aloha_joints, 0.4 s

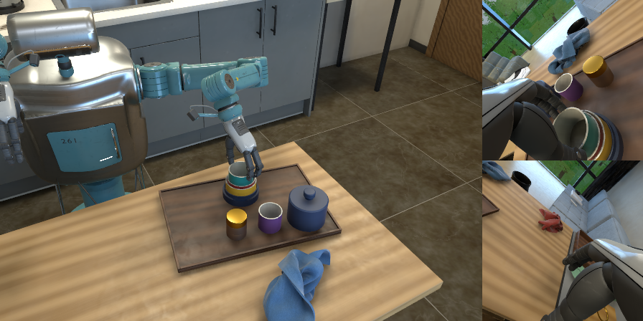R joints 151 36 -79 118 99 -100 83, 459 -111 249, 0 0 -100, 100 0 0, 96, tips 15 -12 123, 21 106 124, 4 106 125. L joints 124 81 -82 123 70 -91 63, 527 396 104, -1 0 -100, -91 -40 1, 60, tips 15 -9 124, 21 -84 125, 4 -83 125. Torso joints 98. Base. Camera 1355 117 823, -74 25 -62, 31 95 1
[2.159, 1.407, -1.425, 2.150, 1.221, -1.596, 1.099, 0.62, 0.015, -0.009, 0.124, 0.021, -0.084, 0.125, 0.004, -0.083, 0.125, 2.641, 0.629, -1.386, 2.065, 1.727, -1.741, 1.455, 1.00, 0.015, -0.012, 0.123, 0.021, 0.106, 0.124, 0.004, 0.106, 0.125, 0.098, 0.000, 0.000, 0.000]

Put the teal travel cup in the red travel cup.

[2.118, 1.422, -1.443, 2.172, 1.186, -1.554, 1.122, 0.47, 0.016, -0.030, 0.122, 0.021, -0.071, 0.124, 0.004, -0.075, 0.124, 2.641, 0.629, -1.386, 2.065, 1.727, -1.741, 1.455, 1.00, 0.015, -0.012, 0.123, 0.021, 0.106, 0.124, 0.004, 0.106, 0.125, 0.098, 0.000, 0.000, 0.000]
